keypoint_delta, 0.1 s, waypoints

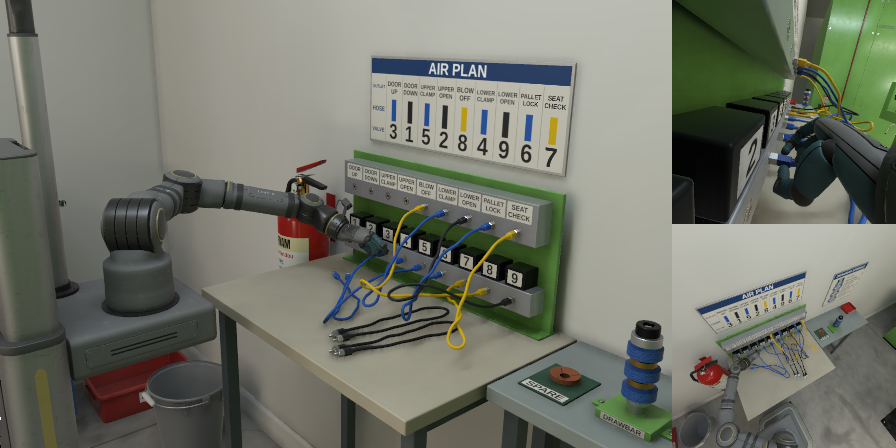R 113 510 1483, 69 72 8, 41 -30 -86, 5, tips 8 28 90, 15 53 93, 5 38 53. Base. Camera 1426, 0 28 96, 100 0 0

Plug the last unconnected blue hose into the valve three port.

R493495494494504511504497492t504492501i499507499m500500505 B500501500
